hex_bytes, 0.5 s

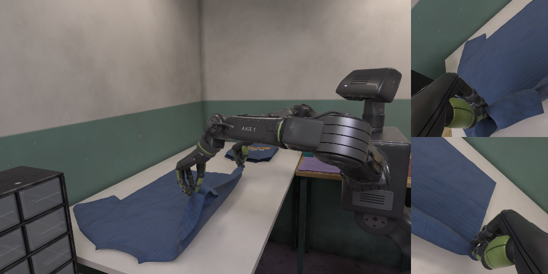R 150 385 1208, 1 100 -1, -90 1 44, 0, tips 14 40 124, 21 51 126, 3 50 125, -12 47 122, -28 49 109. L -47 313 755, 1 100 0, 90 -1 -44, 0, tips 14 -42 125, 22 -52 126, 5 -52 126, -13 -47 122, -28 -49 109. Base. Camera 461, -1 20 98, 100 4 0

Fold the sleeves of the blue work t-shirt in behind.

7FC8487F8800800800FFF8008008008008008008008008008008008008008008008037417EF800800800FFF800800800800800800800800800800800800800800800800800800
